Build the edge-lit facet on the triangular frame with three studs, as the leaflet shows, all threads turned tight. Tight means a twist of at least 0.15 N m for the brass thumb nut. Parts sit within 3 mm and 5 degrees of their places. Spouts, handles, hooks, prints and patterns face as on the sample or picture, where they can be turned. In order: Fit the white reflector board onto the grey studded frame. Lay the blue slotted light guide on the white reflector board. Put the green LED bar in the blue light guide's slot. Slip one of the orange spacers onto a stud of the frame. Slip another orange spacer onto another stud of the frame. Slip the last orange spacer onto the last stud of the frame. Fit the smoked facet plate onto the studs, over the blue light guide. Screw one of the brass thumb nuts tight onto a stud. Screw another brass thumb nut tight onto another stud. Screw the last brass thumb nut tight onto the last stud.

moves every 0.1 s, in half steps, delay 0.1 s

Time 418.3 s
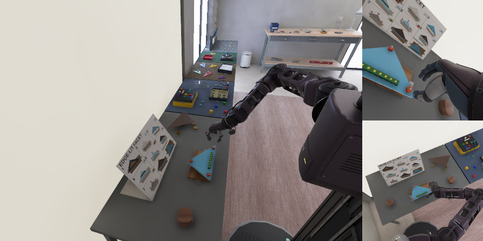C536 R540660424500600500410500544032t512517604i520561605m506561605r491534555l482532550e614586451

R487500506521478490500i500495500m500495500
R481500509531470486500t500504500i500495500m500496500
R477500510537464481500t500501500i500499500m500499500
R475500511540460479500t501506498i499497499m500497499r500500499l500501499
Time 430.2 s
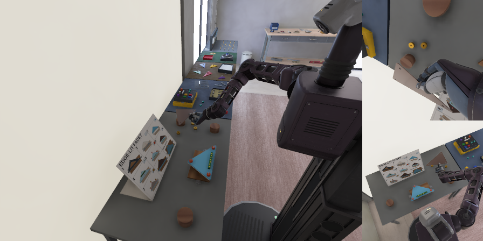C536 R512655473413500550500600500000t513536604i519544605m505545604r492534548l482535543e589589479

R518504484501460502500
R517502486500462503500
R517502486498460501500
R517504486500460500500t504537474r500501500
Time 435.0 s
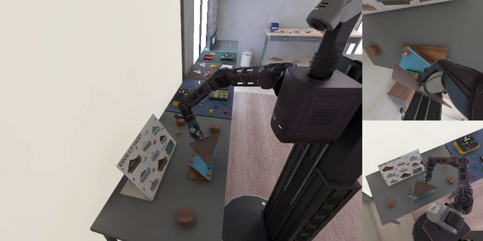C536 R522655418553499415501600499000t512536604i520544605m505545604r491536547l482535543e555599476

B501497515
hold
hold
hold
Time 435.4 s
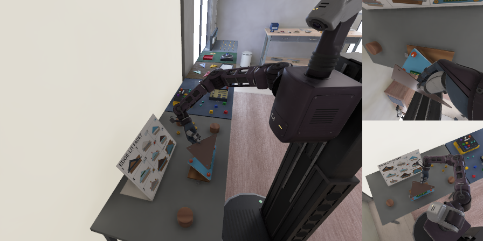C536 R519655414558499418501600500000t512536604i520544605m505545604r491536547l482535543e549599474

hold
R500514494t504536475i495483491m498480486
R501526492e487500488
R501530492
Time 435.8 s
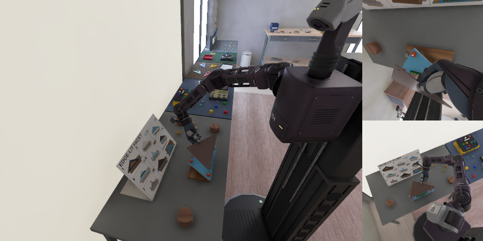C536 R519656414557499418501600500000t512536604i520544605m505545604r491536547l482535543e549599474

R502526496
R503518497
hold
hold
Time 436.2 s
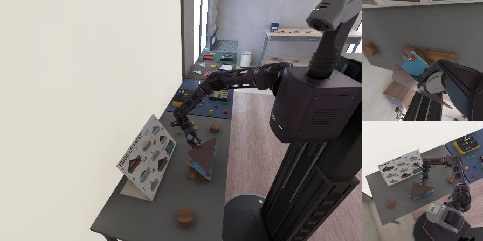C536 R519661413557499418501600499000t512536604i520544605m505545604r491536547l482535543e547601471

R502500499
hold
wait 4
R505498496
R506496495
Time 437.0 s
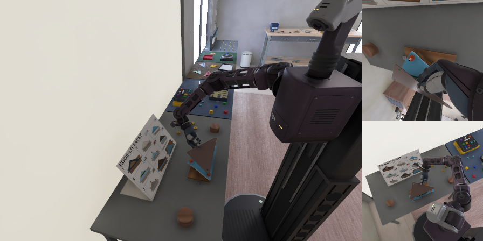C536 R519661413557499418501600500000t512536604i520544605m505545604r491536547l482535543e547601471

hold
hold
hold
hold
hold
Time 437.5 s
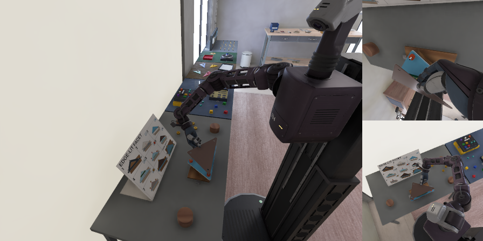C536 R520661413557499418501600500000t512536604i520544605m505545604r491536547l482535543e547601471

hold
R502504499495500497500
R502510499491500492500
R504516499487498488500e489518478
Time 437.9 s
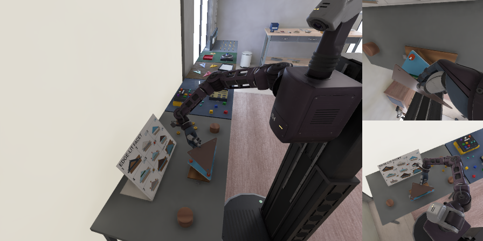C536 R520661413557497418502600498000t512536604i520544605m505545604r491536547l482535543e547601471

R506520498484498485500e477512467
R506522498484498485500e456492453
R502518499488498489500e447474445
R497510503e457470457
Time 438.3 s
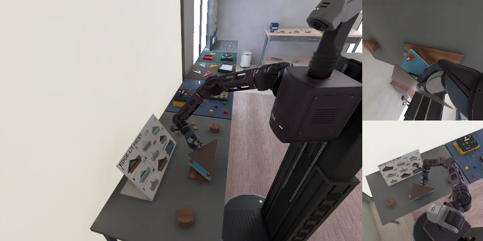C536 R521665413558483420512598487000t512536604i520544605m505545604r491536547l482535543e542604464

Re480480480
hold
hold
R502502499
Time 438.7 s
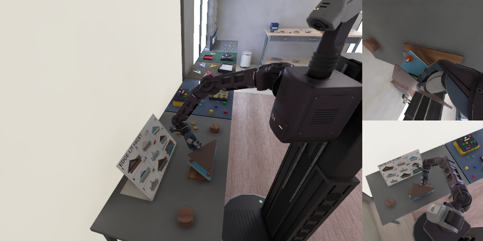C536 R520665413558481420513598486000t512536604i520544605m505545604r491536547l482535543e537600458

R502502499500500500500
hold
hold
R503500497 B501500500
R508500493 B503499500
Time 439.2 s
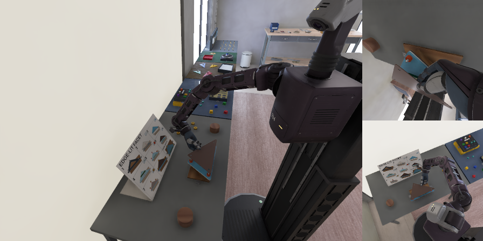C536 R520665413558482420513598487000t512536604i520544605m505545604r491536547l482535543e537600458

R513500491 B505497500
R518500490 B508496500
R523500490 B510495500
R525502486 B512494500
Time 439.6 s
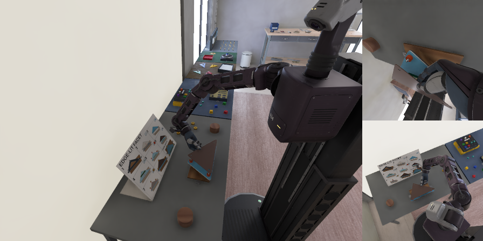C536 R520665413558482420513598486000t512536604i520544605m505545604r491536547l482535543e535600461

R527502485 B513494500
R528500486 B513494500
R528500486 B512495500
R524500487 B510496500
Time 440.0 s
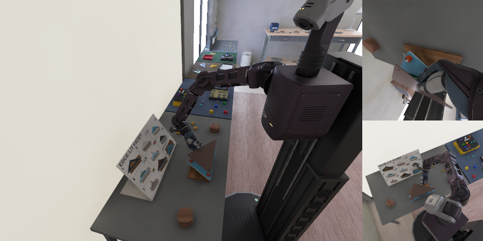C536 R520665414558481420513598486000t512536604i520544605m505545604r491536547l482535543e531598466

R519500489 B508496500
R516498491 B506497500
R512500495 B504498500
hold
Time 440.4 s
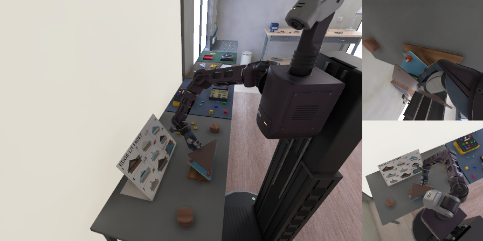C536 R520665414558482420513598486000t512536604i520544605m505545604r491536547l482535543e528597470

hold
hold
R503508497499500498500
R502514496497500497500
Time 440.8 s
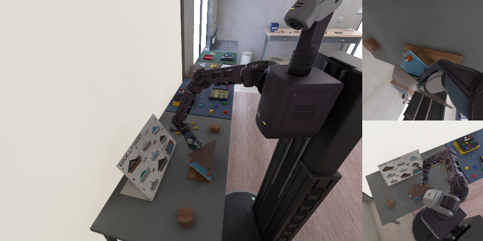C536 R520665414558482420513598487000t512536604i520544605m505545604r491536547l482535543e528597471

R500516497496500495500e505520496
R500514497e508520501
hold
hold
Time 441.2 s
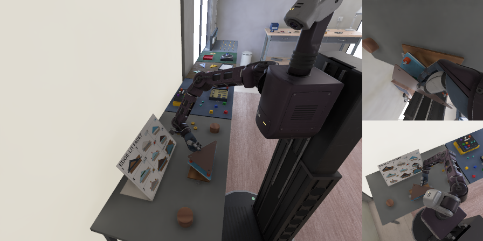C536 R520668413557479421515598485000t512536604i520544605m505545604r491536547l482535543e529601469

hold
hold
hold
hold
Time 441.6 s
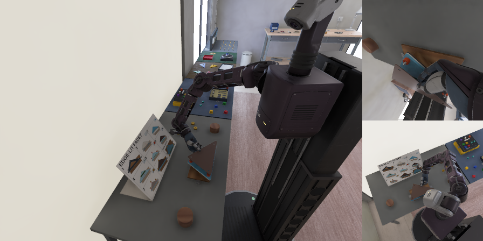C536 R520668413557479421515598485000t512536604i520544605m505545604r491536547l482535543e529601469

hold
R502504499500498500500t504536476m498479485
R502506499503498503500
R502508499508498506500e509492513
R502504499514500509500e511484522
